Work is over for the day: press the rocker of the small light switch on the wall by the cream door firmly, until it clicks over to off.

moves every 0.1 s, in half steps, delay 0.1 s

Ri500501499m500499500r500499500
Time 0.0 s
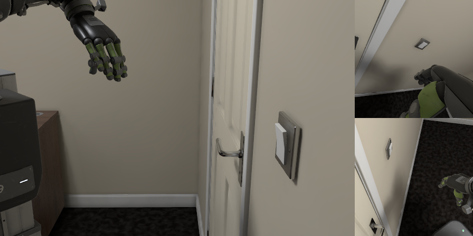C517 R461536452500600500572500430083t516498613i525600610m507602614r489602610l471598591e409508400

Ri501509496m500489501r500498500l501490505
Ri501510496m500482502r500488503l499490505
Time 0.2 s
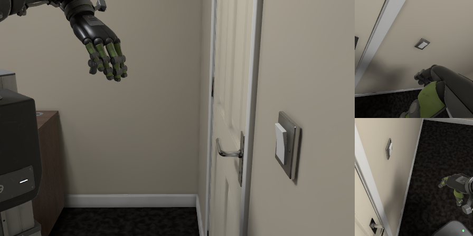C517 R461536452500600500572500430083t516498613i525600610m507601614r489601610l471597591e409508400

Ri501512494m501484502r500482503l496489505
Ri501510494m500482499r498482503l497484505
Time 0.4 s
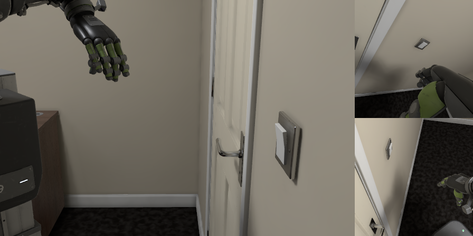C517 R461536452500600500572500430083t516498613i526609606m507590616r489595612l470589595e409508400

Rm499482498r497482501l497484504
Ri501507496m498482497r497482499l499484502
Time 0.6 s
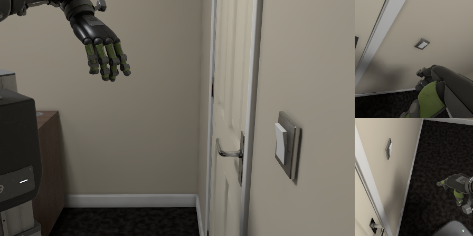C517 R461536452500600500572500430082t516498613i526612604m507580616r488583613l468579599e409508400

Ri501507495m499483495r499482498l502485500
Ri501507495m500484494r501482496l504485499
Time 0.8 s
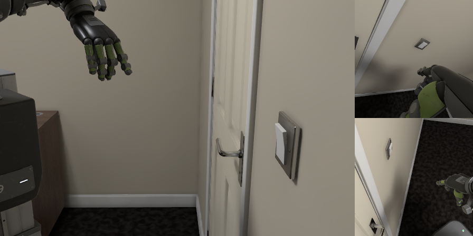C517 R461536452500600500572500430078t516498613i527616602m505569614r486572613l467570600e409508400

Ri501506495m500484492r502483495l505486497
Ri500503497m500485491r502484493l505486496
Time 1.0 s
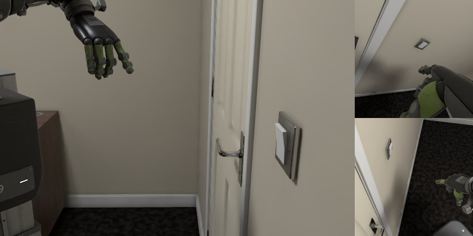C517 R461536452500600500572500430075t516498613i527620598m506559610r486561611l470561599e409508400

Rm500486490r501484492l505487495
Ri500502498m500487489r501486491l504489495
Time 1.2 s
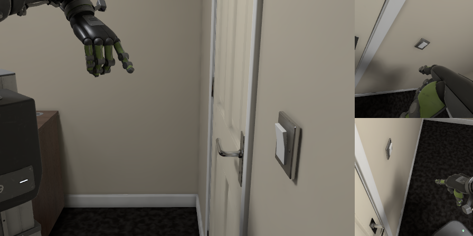C517 R461536452500600500572500430070t516498613i527621598m505549604r488551607l473552597e409508400

Rm500491490r500489492l502493496
R503502495m500495492r500494494l501496497
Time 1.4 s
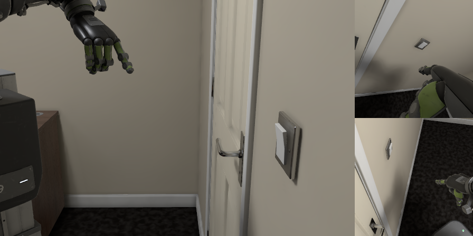C517 R461536452500600500572500430066t516498613i527620599m506541598r488542601l476545594e409508400

R511510474497494495500m500498494r501496495l501497497
R521518450497488489500m500499494r501497495l501498497
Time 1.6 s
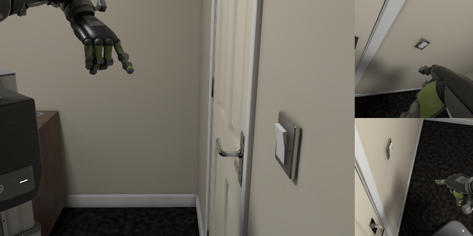C517 R462537452500600500572500430065t516498613i527620598m506538592r488538598l476543591e409508400

R534528424494482484500m500499494r501498495l501498497
R542534407492480482500m500499495r500498495l501498497
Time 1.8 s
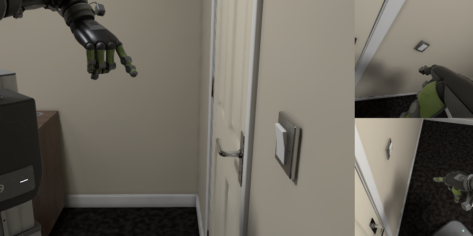C517 R464539446505600499575496434065t516498613i527620598m506538589r489536595l476541589e409508395

R547538403491478479500m500500495r500498495l501498496
R549538403491478479500m500500495r500499495l501498496
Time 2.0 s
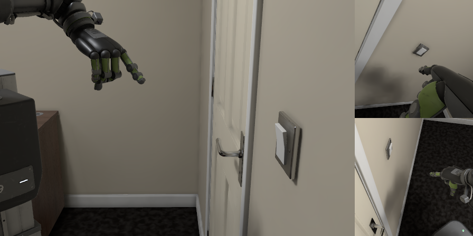C517 R469542437511599496579489440064t516498613i527620598m506537586r489535591l477540588e408508386

R551538406491478479500m500501495r500499495l501498496
R553536406491478479500m500501495r500499495l501498496
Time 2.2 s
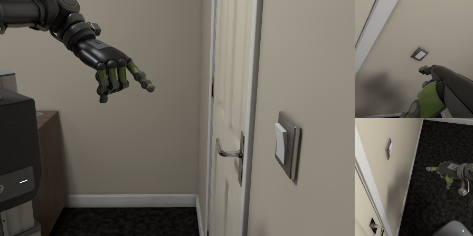C517 R474546428519598495582481446065t516498613i527621598m506538582r489534588l477538585e407510376

R554536408491478479500m500501495r500499495l501498496
R560536408491478479500m500501495r500500495l501498496
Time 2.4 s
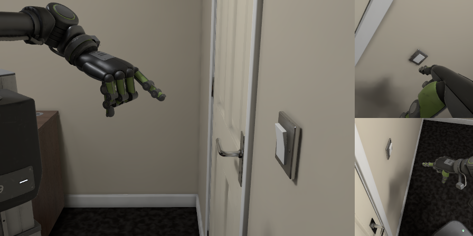C517 R479549419526596494584474453065t516498613i527621598m506538579r489534585l477537583e405513368

R563534413489478477500m500501495r500500495l501499496
R569532416489476477500m500502496r500501496l501499496
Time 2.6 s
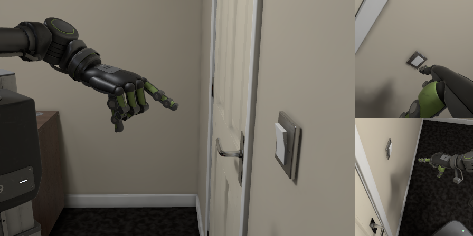C517 R485553410533594493586467461065t516498613i527621598m506539576r489533582l477536580e402517360

R574532420489476477500m500502496r500501495l501499496
R579530423491476477500m500502496r500501495l501499496
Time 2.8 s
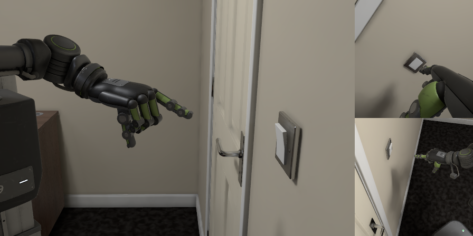C517 R492556402541591493586459469066t516498613i527621598m506540573r489534579l477535578e400522354

R586528431490474475500m500502497r499501495l501500496
R590524438490474475500r499501495l501500496
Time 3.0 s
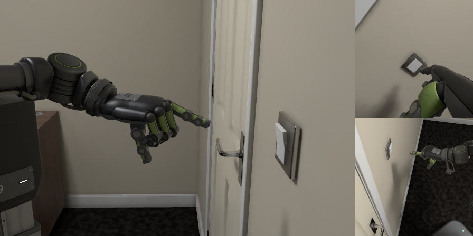C517 R500559394548588494585452477067t516498613i527621598m506541571r489534575l477535575e399526349

R588520452490476475500r499501495l501500496e525554475
R581514465491480479500r500502496l501500496
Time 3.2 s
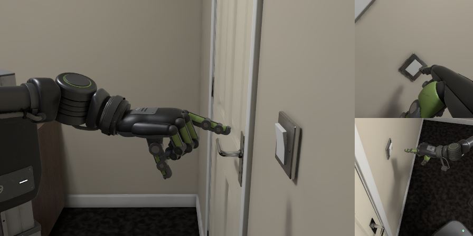C517 R509562389555583495582445487067t516498613i527621598m506542570r489535572l477535573e400531346

R565508479494484482500r500502496l500500496
R548502489495488486500r500502496l500501496
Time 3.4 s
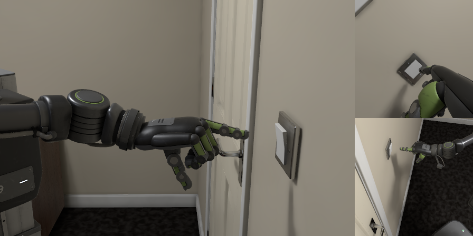C517 R516563385560580497579439494067t516498613i527621598m506542570r489536570l477535570e402536344

R526498496r500502496l500501496
Rl501501496
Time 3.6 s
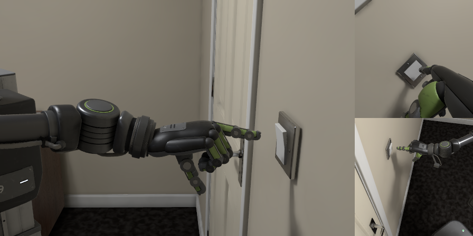C517 R520564385564577498577436498067t516498613i527621598m506542570r489537567l477535568e405538344

Rl500501496
Rl500501496
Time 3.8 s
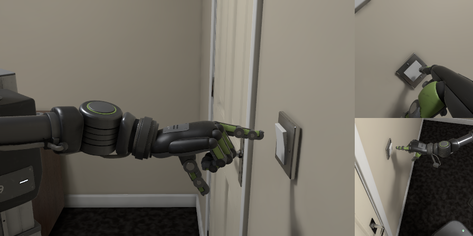C517 R521564384564577498577436498067t516498613i527621598m506542570r489538565l477536565e405539344

Rl500501496
Ri500501499l500501497
hold
R501498504
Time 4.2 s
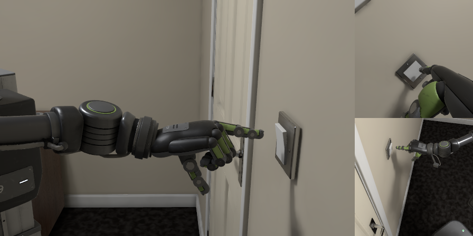C517 R521563384564577498577436498067t516498613i527621598m506542570r489538565l476537561e405539344

hold
hold
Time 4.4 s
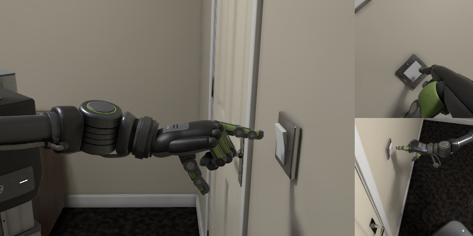C517 R521563385564577498577436498067t516498613i527621598m506542570r489538565l476537561e406539344

R500498502
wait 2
R501498502
R506498501
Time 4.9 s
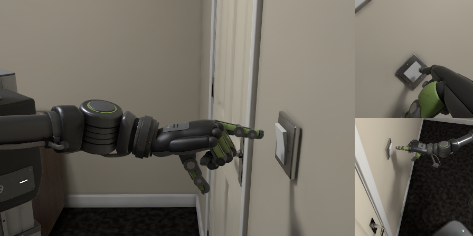C517 R521563385564577498577436498067t516498613i527621598m506542570r489538565l476537561e406539344

R512498503
R512498503
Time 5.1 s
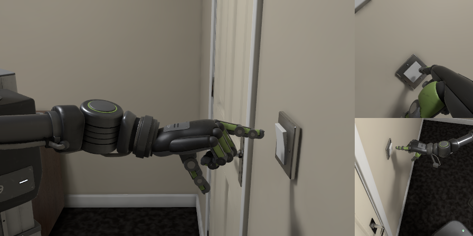C517 R521563385564577498577436498067t516498613i527621598m506542570r489538565l476537561e406539344

R512498503
R512498503
